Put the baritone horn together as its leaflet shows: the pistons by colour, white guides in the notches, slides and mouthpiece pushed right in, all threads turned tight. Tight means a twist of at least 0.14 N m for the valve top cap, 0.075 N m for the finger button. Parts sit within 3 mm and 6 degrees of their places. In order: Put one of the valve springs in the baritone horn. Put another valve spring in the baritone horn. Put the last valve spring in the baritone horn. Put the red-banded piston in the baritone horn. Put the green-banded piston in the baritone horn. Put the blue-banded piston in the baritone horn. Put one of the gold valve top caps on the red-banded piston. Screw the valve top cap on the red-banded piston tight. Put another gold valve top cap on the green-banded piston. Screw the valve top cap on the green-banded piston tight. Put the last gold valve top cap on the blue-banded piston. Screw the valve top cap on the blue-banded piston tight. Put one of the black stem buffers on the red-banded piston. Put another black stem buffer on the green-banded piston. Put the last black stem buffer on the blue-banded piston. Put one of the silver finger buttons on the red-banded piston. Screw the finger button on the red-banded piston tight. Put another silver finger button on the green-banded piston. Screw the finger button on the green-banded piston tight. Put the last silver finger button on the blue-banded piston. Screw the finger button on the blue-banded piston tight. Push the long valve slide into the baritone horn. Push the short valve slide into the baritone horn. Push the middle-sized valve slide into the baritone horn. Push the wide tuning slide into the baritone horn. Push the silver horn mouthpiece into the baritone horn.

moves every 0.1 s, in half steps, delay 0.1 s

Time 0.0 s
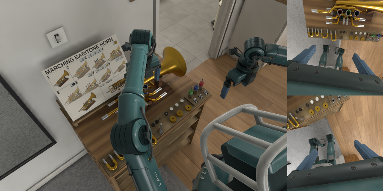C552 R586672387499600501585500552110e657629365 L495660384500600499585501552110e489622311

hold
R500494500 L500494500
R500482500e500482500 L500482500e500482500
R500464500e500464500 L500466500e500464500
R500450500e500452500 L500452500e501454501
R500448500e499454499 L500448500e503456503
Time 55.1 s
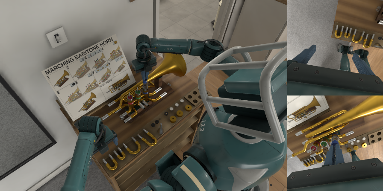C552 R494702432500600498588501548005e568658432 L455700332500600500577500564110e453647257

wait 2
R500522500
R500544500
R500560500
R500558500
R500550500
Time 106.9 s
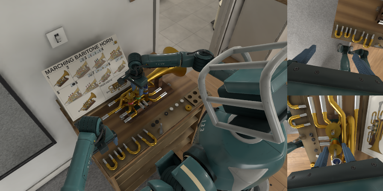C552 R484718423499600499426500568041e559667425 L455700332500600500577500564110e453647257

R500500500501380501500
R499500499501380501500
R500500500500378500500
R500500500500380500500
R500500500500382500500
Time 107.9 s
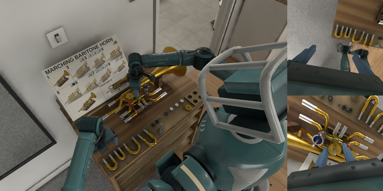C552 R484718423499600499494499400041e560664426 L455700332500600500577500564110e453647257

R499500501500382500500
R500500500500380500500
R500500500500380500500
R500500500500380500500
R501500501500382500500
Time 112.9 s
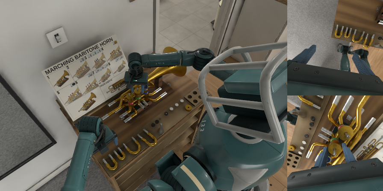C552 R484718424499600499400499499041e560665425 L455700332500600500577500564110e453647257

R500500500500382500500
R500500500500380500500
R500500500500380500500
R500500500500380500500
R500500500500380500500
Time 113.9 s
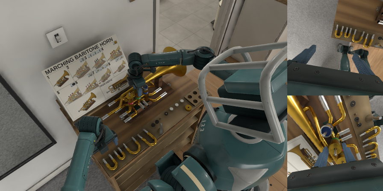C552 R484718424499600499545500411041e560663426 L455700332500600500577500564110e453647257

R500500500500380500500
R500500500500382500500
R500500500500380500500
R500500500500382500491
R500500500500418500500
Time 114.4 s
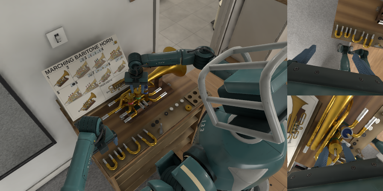C552 R484718424499600499600501496041e560663426 L455700332500600500577500564110e453647257

hold
R499500501500494500500
R500500500500502500494
R500500500500536500500
R497500500500582500500
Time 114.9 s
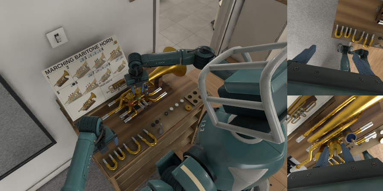C552 R484718423499600499595501530036e560663426 L455700332500600500577500564110e453647257

R497500500500610500500
R499500501501616501500
R500500500501614501500
R500500500500616500500
R500500500500614500500
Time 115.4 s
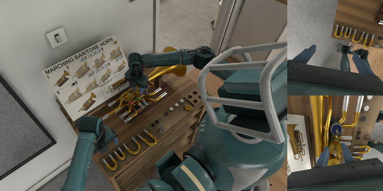C552 R484718423499600499585500447036e560663426 L455700332500600500577500564110e453647257

R499500499500616500500
R499500499500616500500e499508499
R500498500500616500500
R500498500500614500500
R500498500500616500500
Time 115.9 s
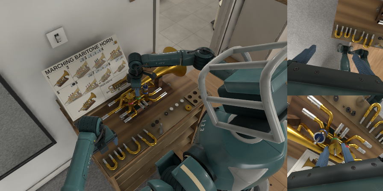C552 R484718424499600499487499401036e560664426 L455700332500600500577500564110e453647257

R499498499500616500500
R499498499500616500500
R499498499500614500500
R499498499500616500500
R499498499500616500500
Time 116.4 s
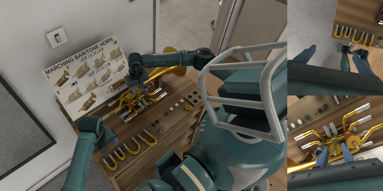C552 R484719424499600499408499461036e560665426 L455700332500600500577500564110e453647257

R499498499500614500500
R499498499500616500500
R499498499500616500500
R499498499500608500500
R499498499500594500500
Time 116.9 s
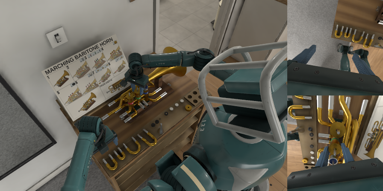C552 R484719424499600499419499558036e560666426 L455700332500600500577500564110e453647257

R499498499500562500500
R500498500500528500500
hold
hold
R501498501
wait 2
R503496503
hold
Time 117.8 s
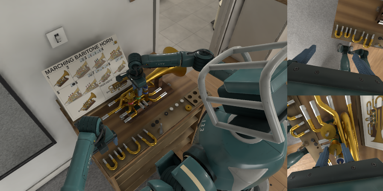C552 R484719423499600499444500583036e560666425 L454701332500600500577500564110e453647257

hold
R500500500500500500500
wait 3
R501500501500500500510
R500500500500500500505
hold
hold
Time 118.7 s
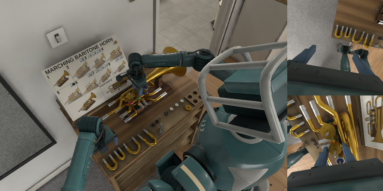C552 R484719423499600499444500583041e560666425 L455700332500600500577500564110e453647257

R500492500
R503464503500502500500
R508438503500496500500
R523436501500468500500
R538454500499438499513
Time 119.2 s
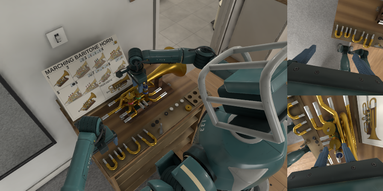C552 R485710424499600499442500581041e560663426 L455700332500600500577500564110e453647257

R552480500499414499500
R559504499499402499500
R564520501499394499500
R564524501499394499500
R562524499499394499500
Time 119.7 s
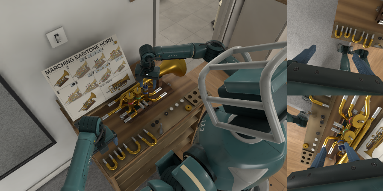C552 R500708424499600499401500512054e572662434 L455700332500600500577500564110e453647257

R564526498499394499500
R564528498497394500500
R562526499499396501500
R562526499500396500500
R564526501499394499500
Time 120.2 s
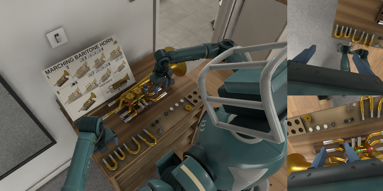C552 R516715424499600499432499427054e587665440 L455700332500600500577500564110e453647257

R564526501499394499500
R562526499499394499500
R564528498497392500500
R562526499497394500500
R564526501499394501500
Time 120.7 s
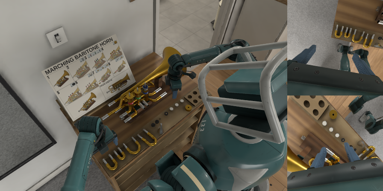C552 R532722423500600499521499402054e603668442 L455700332500600500577500564110e453647257

R562528499500394500500
R562532499500394500500
R562542499500394500500e562500494
R562560499497396500500
R555572498497406500500
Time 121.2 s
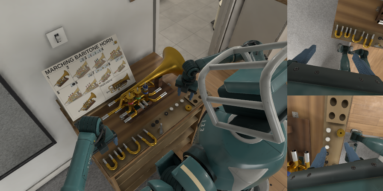C552 R549731423499600501591501460054e619669442 L455700332500600500577500564110e453647257

R540578499500434500500
R521570499500464500500
R508542500
R501516499500496500500
hold
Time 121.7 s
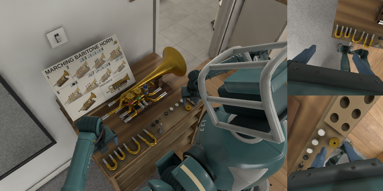C552 R556747423500600500600500500054e627674440 L455700332500600500577500564110e453647257

R500498500
R500504500
R499522501
R500542500
R500550500
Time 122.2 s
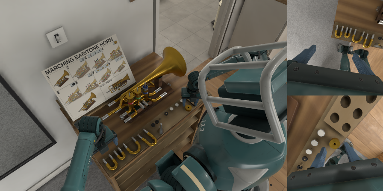C552 R556750423500600500600500500054e626674439 L455700332500600500577500564110e453647257

R500544500
R499526501
hold
R500500500
R500500500501500501478
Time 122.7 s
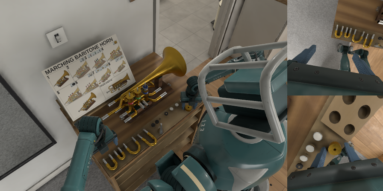C552 R555757424500600500600500500054e625678439 L455700332500600500577500564110e453647257

hold
hold
hold
hold
hold
R500500500500500500493
R500500500500500500504
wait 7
R499500499
hold
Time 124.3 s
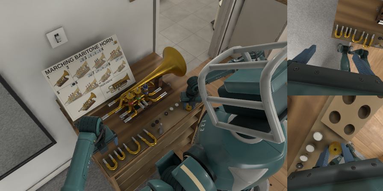C552 R555757423499600501600501500037e625678439 L455700332500600500577500564110e453647257

hold
R500496500
R497470500
R494440503500498500500
R487416504500494500500
R479408503499486499500e488458511
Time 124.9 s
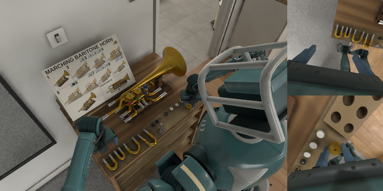C552 R555751423499600501600501501037e626676439 L455700332500600500577500564110e453647257

R460406507499476499500
R446414509500468500500
R433430510500462500500
R427446510500458500500
R423454511500456500500
